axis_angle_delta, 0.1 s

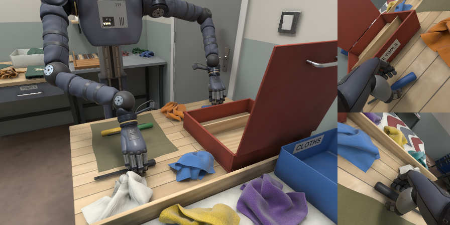R 629 -57 819, 0 0 -100, 100 -2 0, 40, tips 15 19 124, 21 74 125, 4 74 125, -12 75 122, -28 77 109. L 342 435 845, 0 0 -100, -96 29 0, 40, tips 15 -19 124, 21 -74 125, 4 -75 125, -12 -75 122, -28 -76 109. Base. Camera 1165 -195 1304, -81 37 -46, 41 91 1

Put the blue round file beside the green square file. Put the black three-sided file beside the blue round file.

right position: 0.0 0.0 0.0; thumb: 0.0 0.0 0.0; middle: 0.0 0.0 0.0; ring: 0.0 0.0 0.0; little: 0.0 0.0 0.0
left position: 0.1 0.0 -1.2; gripper: 4.0; thumb: 0.0 0.0 0.0; middle: 0.0 0.1 0.0; ring: 0.0 0.0 0.0; little: 0.0 0.0 0.0
base: 0.0 0.0 0.0
